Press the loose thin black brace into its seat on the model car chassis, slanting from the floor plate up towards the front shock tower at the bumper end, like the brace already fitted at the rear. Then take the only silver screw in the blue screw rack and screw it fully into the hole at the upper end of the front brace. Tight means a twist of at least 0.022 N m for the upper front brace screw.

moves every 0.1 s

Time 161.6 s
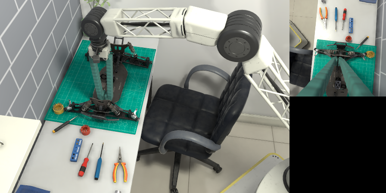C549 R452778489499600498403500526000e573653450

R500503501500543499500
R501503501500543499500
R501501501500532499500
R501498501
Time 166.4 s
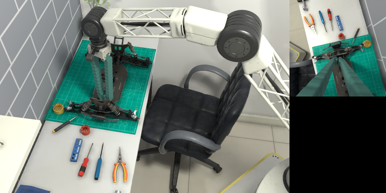C549 R452778489500600497417501556000e573654450

R501501501500529499500
R501498501500511500500
R501498500500489501500
R500498500500471501500
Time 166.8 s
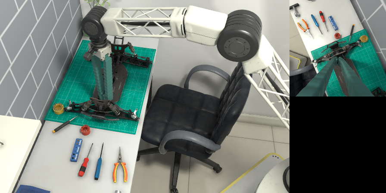C549 R453778489500600497423501564000e574653450

R500498500500462501500
R500500500500459501500
R501500500500459501500
R500500500500459501500
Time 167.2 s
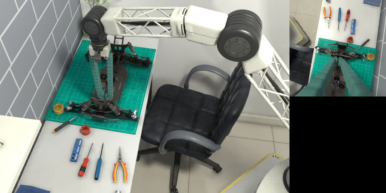C549 R453777489500600497400500503000e574653450

R500500500500459501500
R500499500500460501500
R500501500500471501500
R500505500
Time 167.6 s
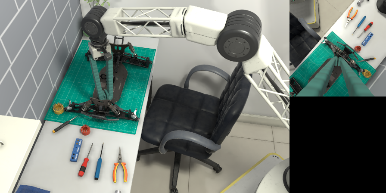C549 R452778489499600497410498456000e573654450

R501505500500509500500
R501504500500529499500
R501503500500539498500
R500503500500542498500
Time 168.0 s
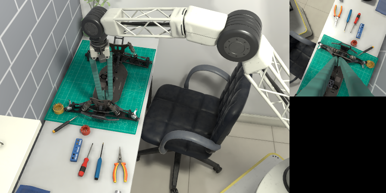C549 R453778489500600497400500496000e573654450

R500504501500542499500
R500504501500542499500
R500503501500543499500
R500503501500543499500
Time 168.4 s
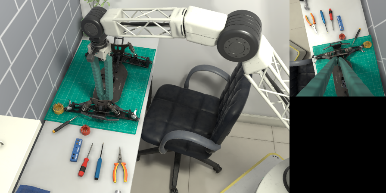C549 R452778489499600497412501547000e573654450

R501501501500532499500
R501499501
R501498501500494500500
R500498501500475501500
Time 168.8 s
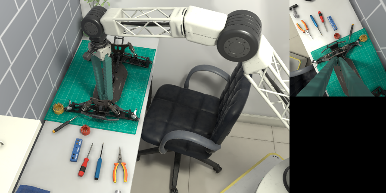C549 R453778489500600497425501566000e573654450

R500498500500463501500
R500500500500459501500
R500500500500459501500
R501499500500459501500
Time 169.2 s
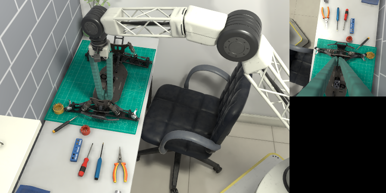C549 R452777489500600497401500514000e573654450

R501499500500459501500
R500500500500459501500
R500502500500468501500
R500504500500484501500
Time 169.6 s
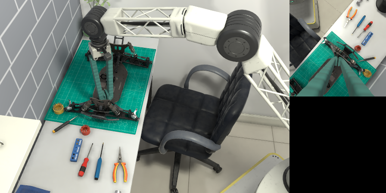C549 R452778489500600497409498459000e573654451

R500504500500505500500
R500504500500525499500
R500504500500537498500
R500503500500542499500
